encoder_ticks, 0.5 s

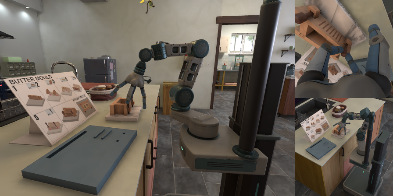R joints 52 -68 -26 129 7 55 -81, 457 -74 110, 36 3 -93, -1 100 3, 11, tips 0 -14 156, 98 0 156, 0 16 157, -98 0 156. Torso joints 531. Base. Camera 283 723 323, 8 -97 -24, -100 -8 0
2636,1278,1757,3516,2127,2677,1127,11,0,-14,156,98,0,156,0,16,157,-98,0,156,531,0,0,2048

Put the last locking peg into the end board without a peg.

2636,1279,1760,3520,2125,2673,1128,62,0,-42,157,116,0,145,0,44,157,-115,0,145,531,0,0,2048
